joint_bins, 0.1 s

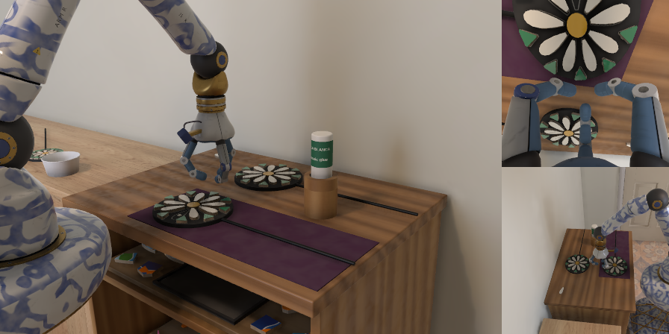R joints 15 24 11 113 -6 44 -69, 472 -43 40, -1 0 -100, 37 93 0, 31, tips 0 -23 132, 20 12 133, -21 12 132. Torso joints 490. Base. Camera -233 -760 391, 72 62 -31, 65 -76 -3

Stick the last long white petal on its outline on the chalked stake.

115 137 125 111 129 136 152 56 128 128 128 128 128 128 128 128 128 128 128 128 128
